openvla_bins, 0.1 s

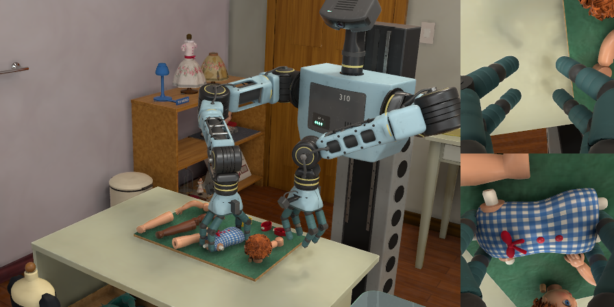R -13 222 1520, -2 94 33, 83 -17 54, 95, tips 19 -58 131, 19 54 131, -19 57 131, -19 -54 131. L 179 205 1442, -3 95 32, -67 -26 70, 33, tips 19 25 131, 19 -25 131, -19 -25 131, -19 24 131. Base. Camera 733, 2 -95 -32

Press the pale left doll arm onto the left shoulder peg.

128 128 128 128 128 128 184 128 128 128 128 128 128 128 127 127 128 128 128 127 127 129 128 128 128 76 128 128 128 128 128 128 128 128 128 128 128 128 128 128 128
